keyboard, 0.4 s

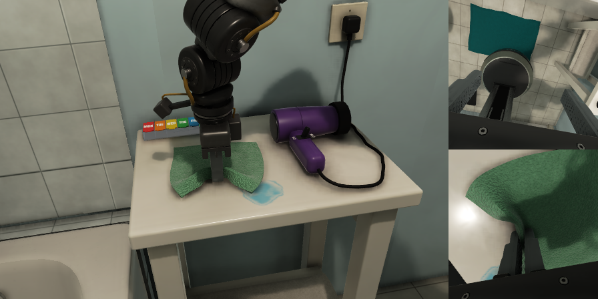R -33 385 550, -1 100 6, -8 -6 100, 6. L 120 48 51, 0 100 0, -16 0 99, 110. Camera 400, -3 52 85, 100 5 0

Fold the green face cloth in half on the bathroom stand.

R> r27 w9 k3 x2
